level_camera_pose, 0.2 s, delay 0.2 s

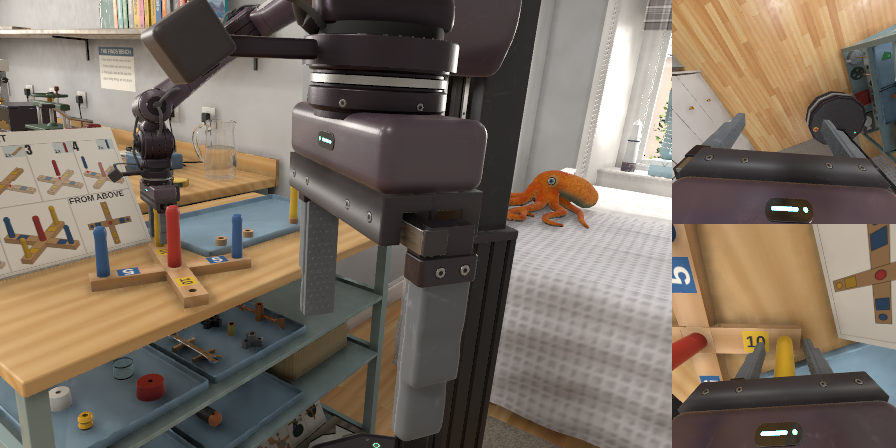R -382 370 1081, 0 100 0, -60 0 80, 54. L 20 135 238, 0 100 -1, -39 1 92, 110. Base. Camera 419, 2 29 96, 100 -6 0
R404593520500600500440500580054 L505534309500600499461501592110 B500500500

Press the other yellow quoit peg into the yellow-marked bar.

R408585524500600500440500580054
